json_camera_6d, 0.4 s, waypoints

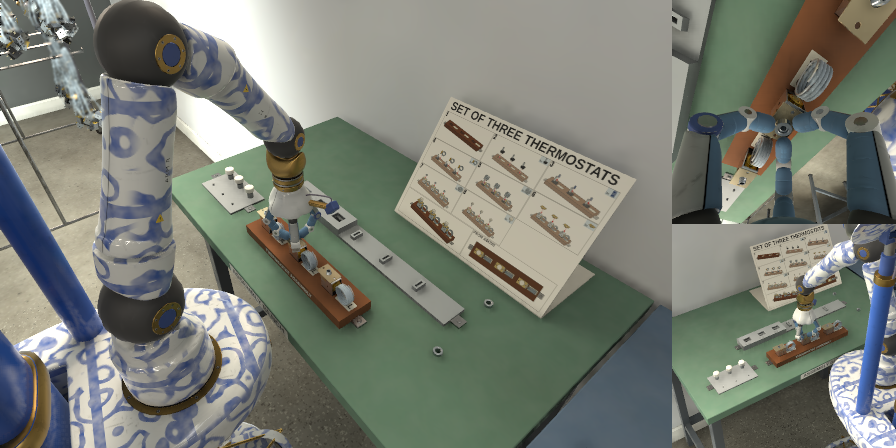R -89 36 958, 2 76 65, -78 42 -47, 22, tips 0 -19 132, 17 9 132, -16 9 132. Base. Camera 1559, -2 -76 -65
{"arm": {"position": [-0.089, 0.036, 0.958], "rotation": [0.626, 0.500, -0.598, -0.779, 0.417, -0.468], "gripper": 0.022, "thumb": [0.000, -0.019, 0.132], "index": [0.017, 0.009, 0.132], "middle": [-0.016, 0.009, 0.132]}, "base": [0.000, 0.000, 0.000]}

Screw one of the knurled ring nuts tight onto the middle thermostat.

{"arm": {"position": [-0.088, 0.037, 0.958], "rotation": [0.705, 0.454, -0.546, -0.709, 0.467, -0.528], "gripper": 0.022, "thumb": [0.000, -0.019, 0.132], "index": [0.016, 0.009, 0.132], "middle": [-0.017, 0.009, 0.132]}, "base": [0.000, 0.000, 0.000]}
